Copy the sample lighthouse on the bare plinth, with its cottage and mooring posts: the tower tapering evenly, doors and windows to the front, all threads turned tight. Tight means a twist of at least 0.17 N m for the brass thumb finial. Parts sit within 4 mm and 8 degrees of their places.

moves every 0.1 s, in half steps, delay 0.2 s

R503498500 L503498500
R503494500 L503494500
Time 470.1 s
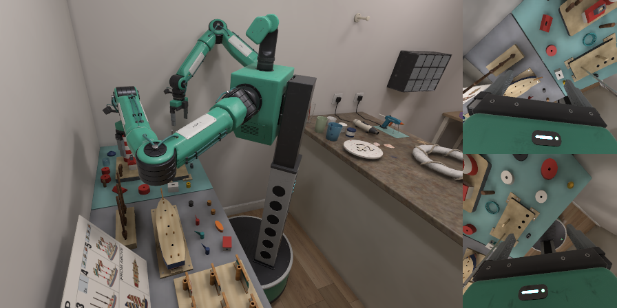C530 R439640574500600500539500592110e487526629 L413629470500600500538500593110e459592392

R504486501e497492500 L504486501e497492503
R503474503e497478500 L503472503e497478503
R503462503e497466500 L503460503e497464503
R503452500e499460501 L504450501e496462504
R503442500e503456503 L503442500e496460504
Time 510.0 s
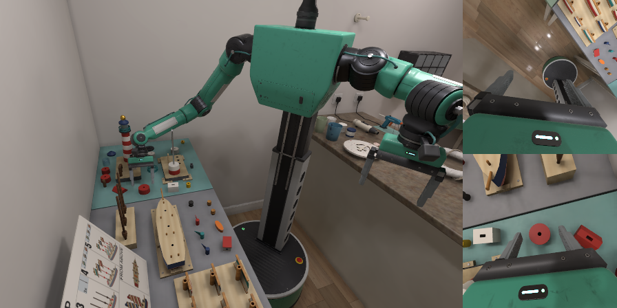C530 R411686485515584448404500472075e470614573 L601585364500600501418500557110e687549392

R503530500
R501522501
R501510501
hold
hold
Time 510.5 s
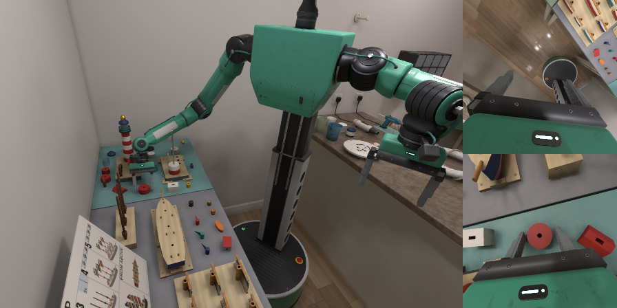C530 R412693484516584447404500472063e471617570 L601585364500600501418500557110e687549392

R500498500500500500481
hold
hold
hold
hold
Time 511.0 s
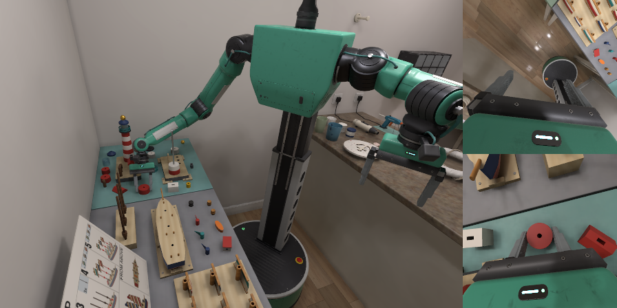C530 R412694484516584447404500472052e471617569 L601585364500600501418500557110e687549392

hold
R501486501
R502470504
R506444508
R512420516500496500500
R522398526500492500500
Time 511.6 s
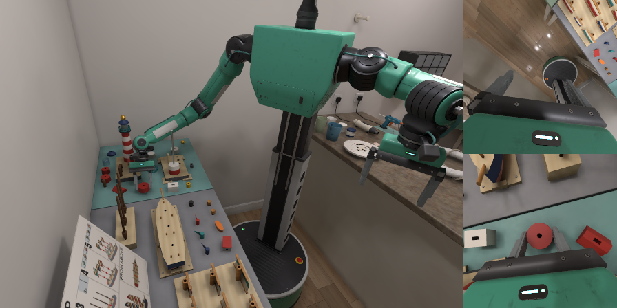C530 R412690484515584447404500472052e470616571 L601585364500600501418500557110e687549392

R531388537500490500500
R540382545500488500500
R543382548499486499500e503450571
R542380549499484499500e506450565
R542380549499484499500
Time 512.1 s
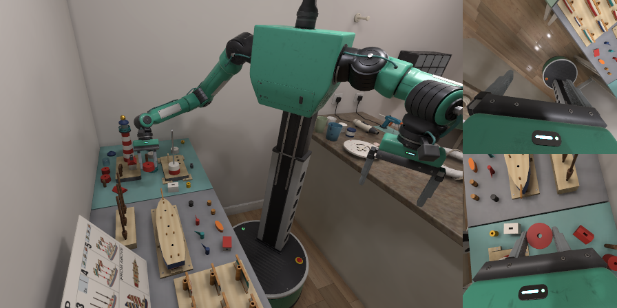C530 R419663492518584449406499465052e470606588 L601585364500600501418500557110e687549392

R543382551501484499500
R546384550501486499500
R548386555499484499500
R551394560499482499500
R555426564500482497500
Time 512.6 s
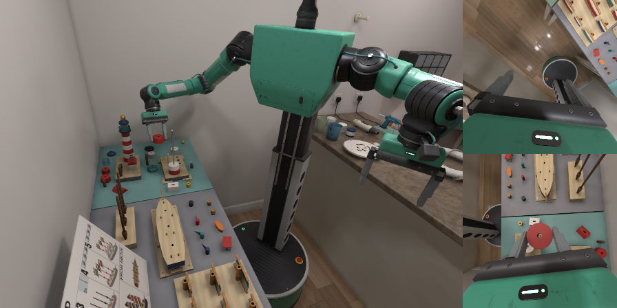C530 R430632505525584452412499453052e472592604 L601585364500600501418500557110e687549392

R554462563501482499500
R539494547501486499500
R522512526
R507514510499498499500
R502506504
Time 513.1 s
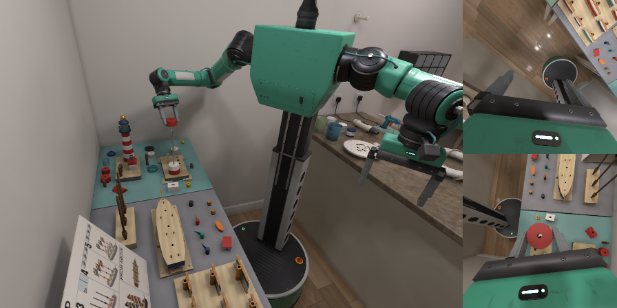C530 R441620519532584456419500441052e482586614 L601585364500600501418500557110e687549392

hold
hold
R500506503
R499516501
R499520501
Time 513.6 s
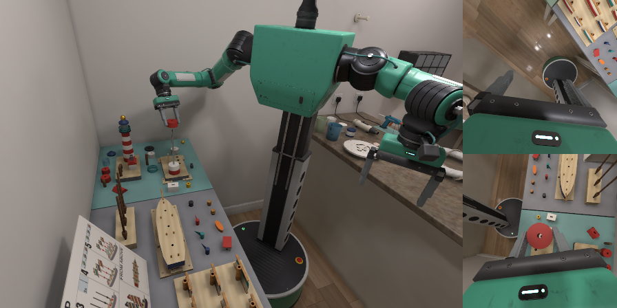C530 R442621519532584456419500441052e484587614 L601585364500600501418500557110e687549392

R499520501
R500518503
R500516503
R501522501
R501532501
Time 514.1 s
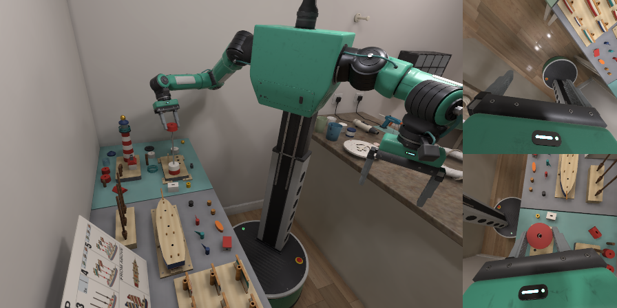C530 R441627519532584456419500441052e484588614 L601585364500600501418500557110e687549392

R501552501
R500572503
R500586503
R500592503
R501594501
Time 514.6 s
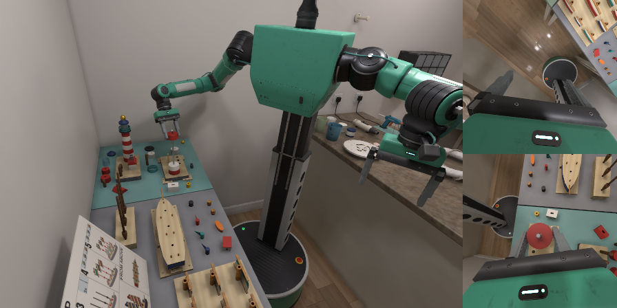C530 R441640519533584456419500441052e486591613 L601585364500600501418500557110e687549392

R501592501
R500590503
R500584503e509532476
R503570503e508528477
R501552501e505522483
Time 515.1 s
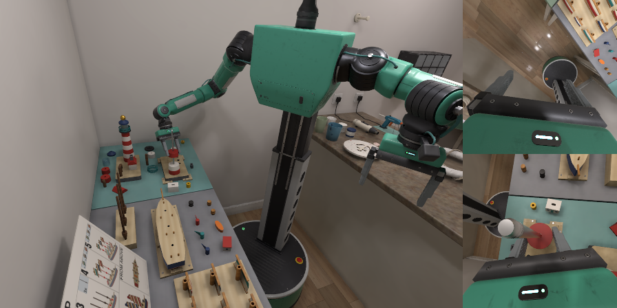C530 R441665519533584456419500441052e488598608 L601585364500600501418500557110e687549392

R500532503e501512487
R501520501
R500508503
hold
hold
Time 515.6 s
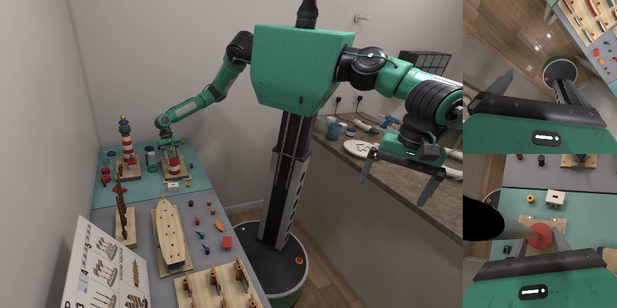C530 R442675519532584456419500441052e490603604 L601585364500600501418500557110e687549392

R501500501500500500512
hold
hold
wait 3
R495490509
R489478517
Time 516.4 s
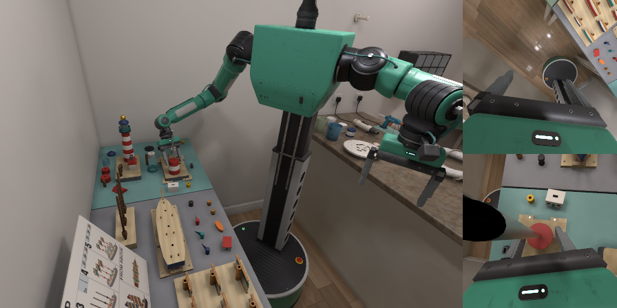C530 R442676519532584456419500441064e490603604 L601585364500600501418500557110e687549392

R479460532
R470446538501502501500
R454434520506518503500
R442430490509538505500
R435430459513554507500
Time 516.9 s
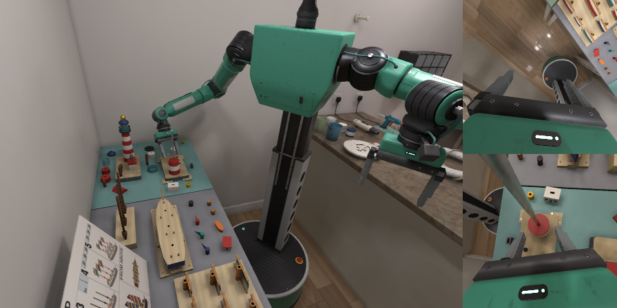C530 R436667526531584456418500443064e488598607 L601585364500600501418500557110e687549392

R434436442516562506500
R435438435517564505500e459522462
R441442437517566502500e453524454
R452454443520568499500e451526447
R467470448518568498500
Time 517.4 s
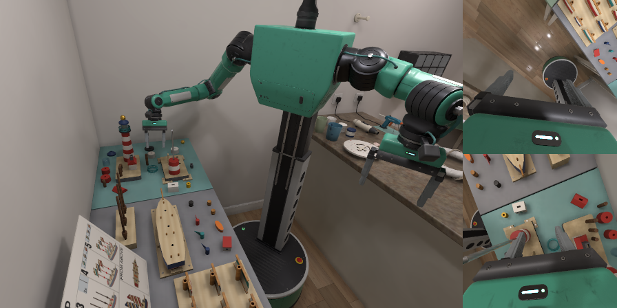C530 R419650513504591459401500489064e482599604 L601585364500600501418500557110e687549392

R487492452518566495500
R508512459517566494500
R533538465517566491500
R554560471515566489500
R571578476515566487500e558566434
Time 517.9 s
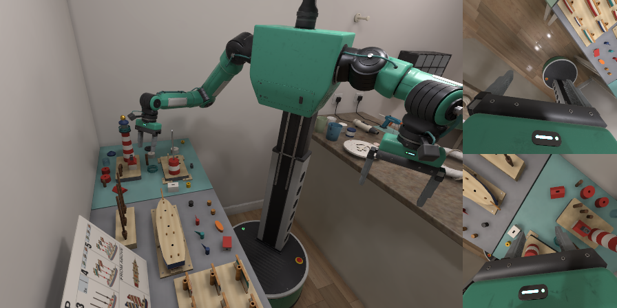C530 R414646501489597477410500543064e473607589 L601585364500600501418500557110e687549392

R583590478511566485500e574566435
R588596478509566484500e582560437
R587596479509562484500e584552439
R573588483507552487500
R555578488504538490500
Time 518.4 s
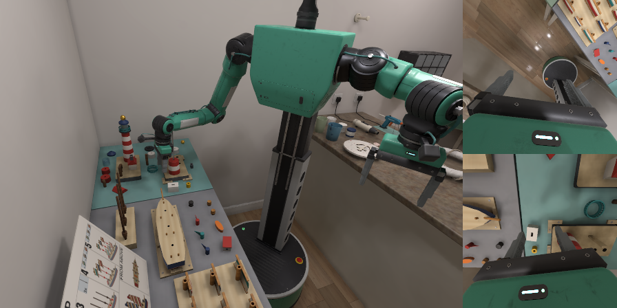C530 R435669493494600496454500589064e488623573 L601585364500600501418500557110e687549392

R529558495501522493500
R511538500500510497500
R501518501
hold
hold
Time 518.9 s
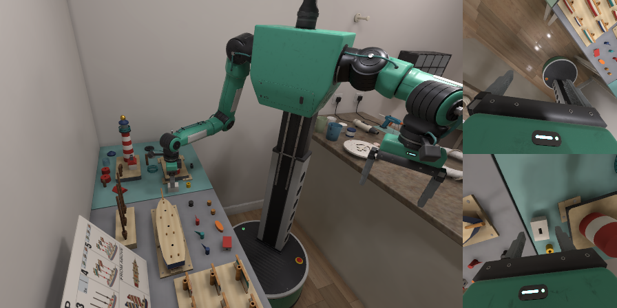C530 R445685491500600500478500597064e501629564 L601585364500600501418500557110e687549392

R500498503
R500500503500500500488
R502506504
R502514504499500499486
R502522504
R502528504
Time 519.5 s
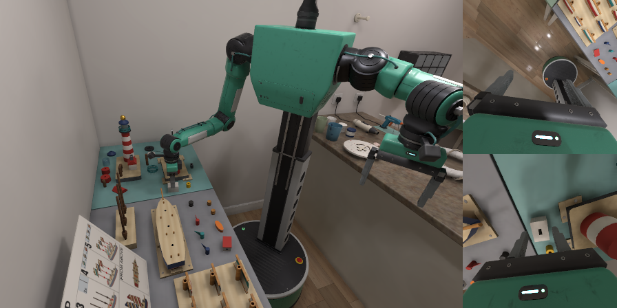C530 R445686491500600500478500597048e502629564 L601585364500600501418500557110e687549392

R502526504
R500520503
R500510503
hold
hold
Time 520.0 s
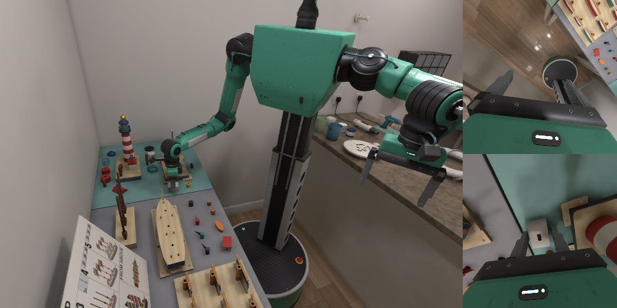C530 R445693491500600500478500597049e503629564 L601585364500600501418500557110e687549392

R500500503500500500480
hold
hold
hold
hold
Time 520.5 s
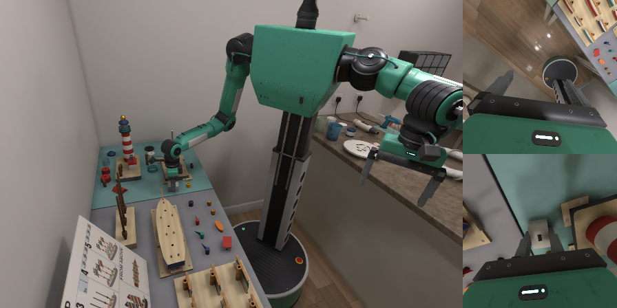C530 R445693491500600500478500597035e503629564 L601585364500600501418500557110e687549392

R500498500500500500493
R500498500500500500504
hold
R500500503
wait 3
R499486501
R497468503
R492438509500506500500
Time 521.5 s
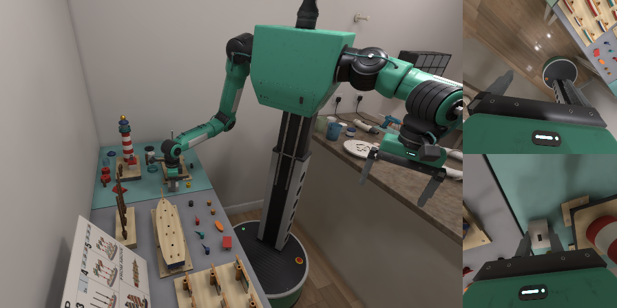C530 R445693491500600500478500597035e503629564 L601585364500600501418500557110e687549392

R485414519500516500500
R467398532500532500500
R454390544501544499500
R445384550500552497500
R444386555500556500500
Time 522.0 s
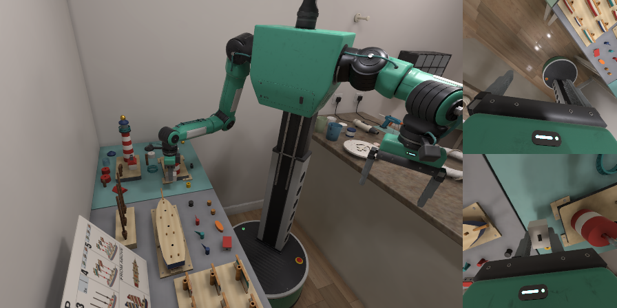C530 R442676494500600500489500599035e502629565 L601585364500600501418500557110e687549392

R447400563500562500500e474500481
R455418573501566499500e457484526
R471456582501570499500e466470569
R484496591500572500500e495466588
R502540595500572500500e531466594
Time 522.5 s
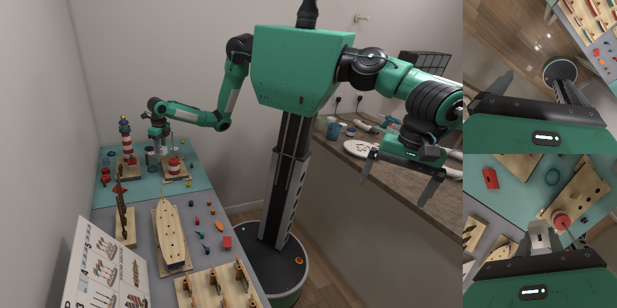C530 R428649509500600499540500592035e495628564 L601586364500600501418499557110e687549392

R515566596500570500500e556472581
R521574587500564500500e570490545
R519570571500552500500
R512554546501534501500
R505538524501518501500
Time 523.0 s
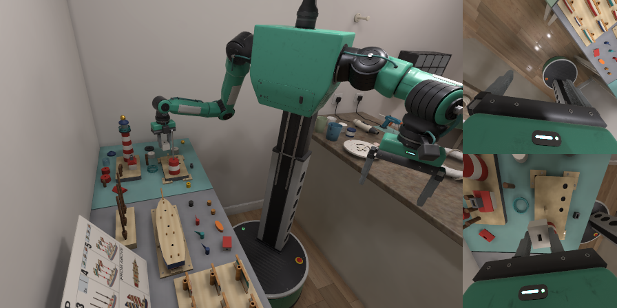C530 R428659532501600500587500550035e503621584 L601585364500600501418500557110e687549392

R502518510
hold
hold
hold
R499508499
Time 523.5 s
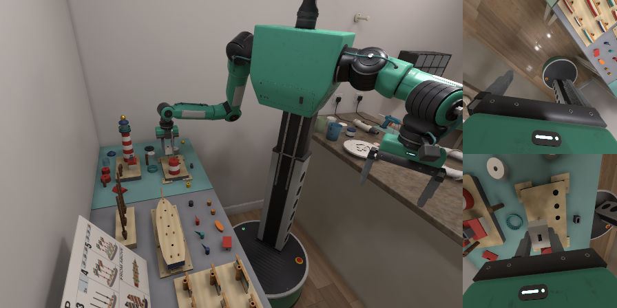C530 R430667538500600500594500535035e511622583 L601585364500600501418500557110e687549392

R497514497
R499516499
R500516500
R500518503
R500522503
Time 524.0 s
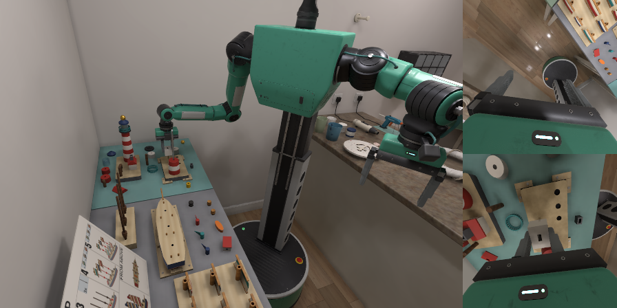C530 R429670538500600500594500535035e511623582 L601585364500600501418500557110e687549392

R500538503
R501554501
R501558501
R500550503
R500534503e499500499
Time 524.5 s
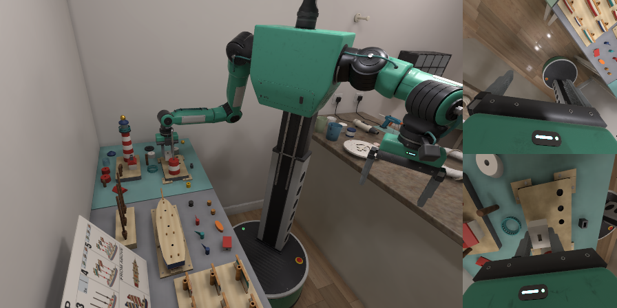C530 R430678538500600500594500535035e512624581 L601585364500600501418500557110e687549392

R500520503
R500510503
hold
hold
hold
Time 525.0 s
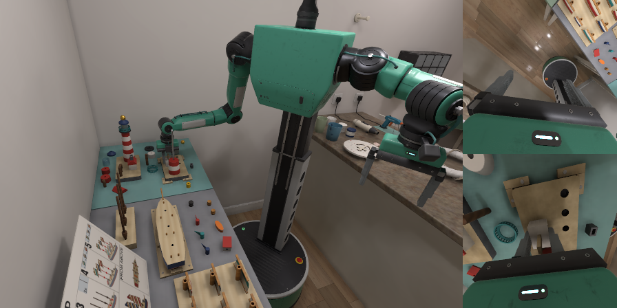C530 R430687538500600500594500535035e512624580 L601585364500600501418500557110e687549392

R500502500500498500512
hold
hold
R500498503
hold
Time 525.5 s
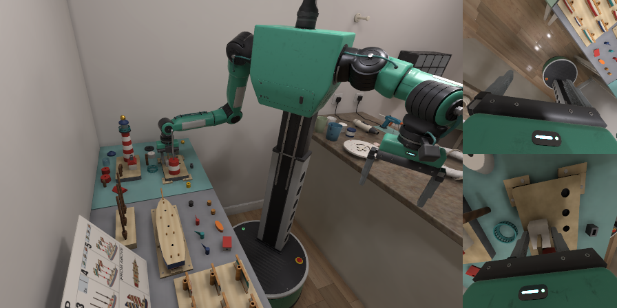C530 R429687538500600500593500536047e512624580 L601585364500600501418500557110e687549392

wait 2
R500488503
R500472503
R500448503
R500430500500498500500
R488428489501484501500
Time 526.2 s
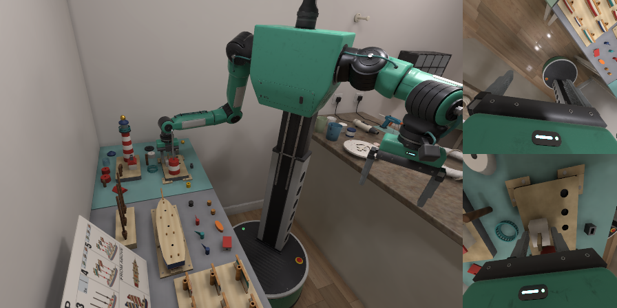C530 R429684538500600500593500536047e512624580 L601585364500600501418500557110e687549392

R476438475506466503500
R463462463507450504500
R454484458509438505500e417478516
R450496454510434507500e416474515
R451496452509434508500
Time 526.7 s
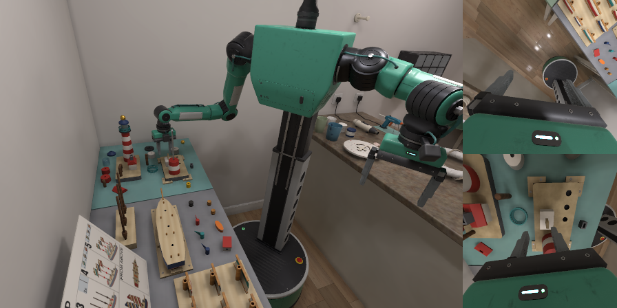C530 R425669533497600503583501555047e503621584 L601585364500600501418500557110e687549392

R451496452506434511500
R451498450503432511504
R451502450503434511500
R450506448502434513508
R453510448499434513500
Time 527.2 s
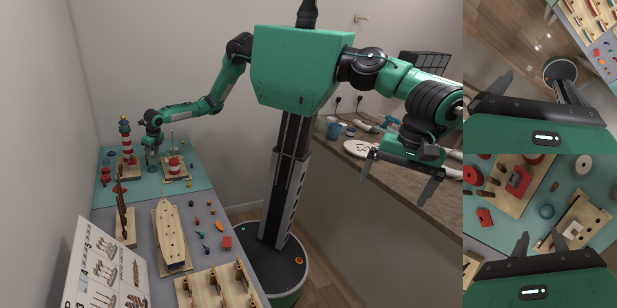C530 R412669520486599506537500593047e483615585 L601585364500600501418500557110e687549392

R453514448499432513507
R452518445498434511500
R454520447496434513507
R454522444493434513500
R455526445492432512507
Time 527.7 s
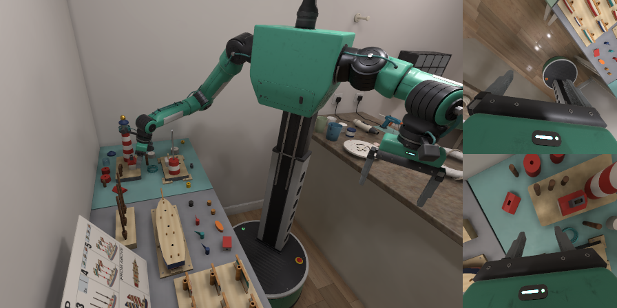C530 R399672506475597495478499597062e469609583 L601585364500600501418500557110e687549392

R457528444491434510500
R458532445492436509505
R461538448490442507500
R465540452492452506500
R479536467493470505500
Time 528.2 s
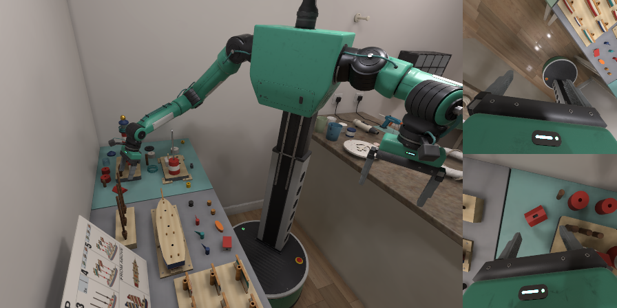C530 R388680491476593474426500568081e458605576 L601585364500600501418500557110e687549392

R491526481496486502500
R500514494
R501502499500498500500
R501498501
hold
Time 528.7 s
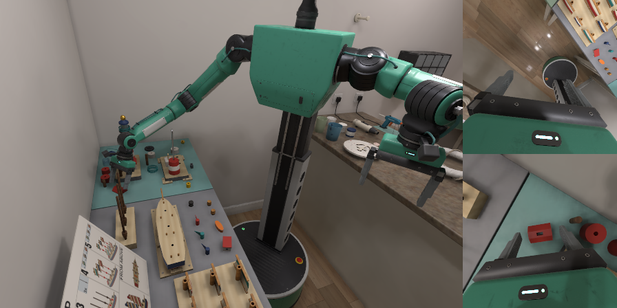C530 R382688484481591464412500547081e454606567 L601585364500600501418500557110e687548392

R501500501500502500491
R500506500
R501512499499500501488
R501520499
R501524499
